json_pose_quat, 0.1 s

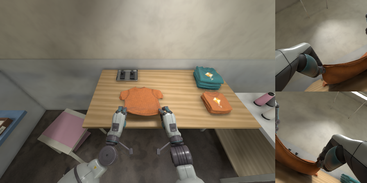R 544 -149 93, 87 13 -48, 48 3 88, 0, tips 20 46 154, 29 63 155, 7 60 155. L 544 80 96, 86 -14 -48, -48 2 -87, 0, tips 26 -53 153, 25 -69 156, 7 -57 152. Base. Head 0 48. Camera 188 0 673, 67 0 -74, 0 -100 0
{"right": {"position": [0.544, -0.149, 0.093], "rotation": [0.325, 0.574, 0.639, 0.396], "gripper": 0.000, "thumb": [0.020, 0.046, 0.154], "index": [0.029, 0.063, 0.155], "middle": [0.007, 0.060, 0.155]}, "left": {"position": [0.544, 0.080, 0.096], "rotation": [0.318, -0.577, 0.638, -0.398], "gripper": 0.000, "thumb": [0.026, -0.053, 0.153], "index": [0.025, -0.069, 0.156], "middle": [0.007, -0.057, 0.152]}, "base": [0.000, 0.000, 0.000], "head": [0.000, 0.837]}

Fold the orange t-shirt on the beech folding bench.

{"right": {"position": [0.526, -0.148, 0.073], "rotation": [0.345, 0.560, 0.628, 0.415], "thumb": [0.025, 0.078, 0.141], "index": [0.028, 0.041, 0.146], "middle": [0.007, 0.051, 0.149]}, "left": {"position": [0.525, 0.080, 0.076], "rotation": [0.340, -0.563, 0.627, -0.418], "thumb": [0.025, -0.082, 0.141], "index": [0.029, -0.046, 0.146], "middle": [0.007, -0.052, 0.150]}}
